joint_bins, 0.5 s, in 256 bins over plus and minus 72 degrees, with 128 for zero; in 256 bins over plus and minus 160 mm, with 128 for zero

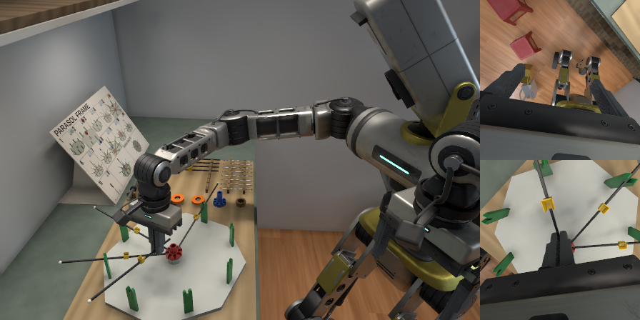R joints 79 32 -76 68 79 -88 -5, 571 -203 118, 7 6 -100, 64 -77 0, 2. L joints 119 58 -82 129 124 -104 77, 282 199 322, 0 0 -100, 0 -100 0, 110. Torso joints 366. Base. Camera 650 372 701, -38 -77 -52, -90 43 3

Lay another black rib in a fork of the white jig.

123 126 127 126 125 134 126 1 128 128 128 128 128 128 128 255 128 128 128 128
